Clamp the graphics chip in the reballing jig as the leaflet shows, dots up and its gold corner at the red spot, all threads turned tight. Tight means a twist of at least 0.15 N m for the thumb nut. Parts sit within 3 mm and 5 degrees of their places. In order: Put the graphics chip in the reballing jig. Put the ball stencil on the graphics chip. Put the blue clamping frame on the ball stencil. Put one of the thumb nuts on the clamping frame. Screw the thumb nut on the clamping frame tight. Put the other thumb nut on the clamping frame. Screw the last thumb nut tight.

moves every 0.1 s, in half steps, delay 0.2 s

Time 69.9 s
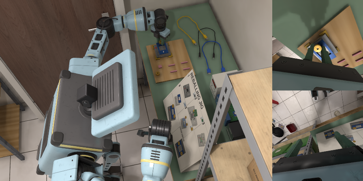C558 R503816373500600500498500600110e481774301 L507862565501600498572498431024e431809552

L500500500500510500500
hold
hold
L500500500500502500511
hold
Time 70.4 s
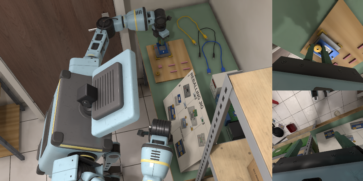C558 R503816373500600500498500600110e481774301 L508862565501600498559498419024e431809552

hold
hold
L500500500
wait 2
L500482500500498500500
L498466494500492500500
L496470468500462500500
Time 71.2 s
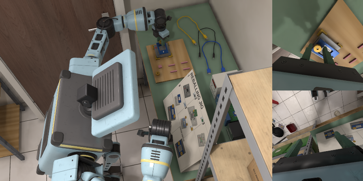C558 R503816373500600500498500600110e481774301 L508862565501600498558498419035e431809552

L492486441500432500500
L490500429500416502500
L490510427500412502500
L490518427498410502500
L491518425498410500500
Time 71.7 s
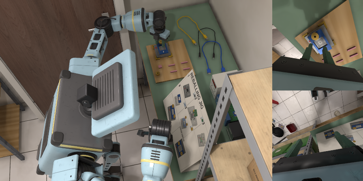C558 R503816373500600500498500600110e481774301 L506857555502600499587498450035e428808552

L491516425500410502500
L491516425500410502500
L491518425498410502500
L491516425498410500500
L490516427500410500500
